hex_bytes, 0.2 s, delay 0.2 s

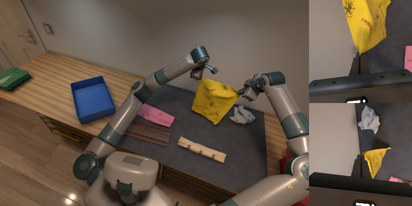R 500 624 661, 6 81 59, -52 53 -67, 2. L 293 624 785, 28 84 47, -47 54 -70, 3. Base. Camera 1820, 3 74 67, 100 -3 0

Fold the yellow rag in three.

800800800800800800FFF7FE7F77FF800800800FFF800800800
